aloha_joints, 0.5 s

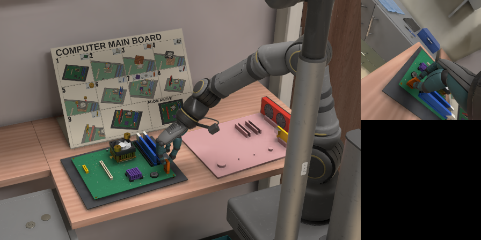R joints -36 6 -2 124 59 39 -101, 316 301 922, 2 7 -100, 0 100 7, 0, tips 13 32 105, 14 48 105, 5 37 54. Torso joints 502. Base. Camera -859 780 1831, 78 -34 -52, -40 -92 1
[-0.629, 0.113, -0.031, 2.169, 1.035, 0.676, -1.759, 0.00, 0.013, 0.032, 0.105, 0.014, 0.048, 0.105, 0.005, 0.037, 0.054, 0.502, 0.000, 0.000, 0.000]

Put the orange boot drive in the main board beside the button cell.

[-0.629, 0.114, -0.031, 2.170, 1.036, 0.675, -1.760, 0.05, 0.013, 0.027, 0.105, 0.014, 0.051, 0.105, 0.005, 0.037, 0.055, 0.502, 0.000, 0.000, 0.000]
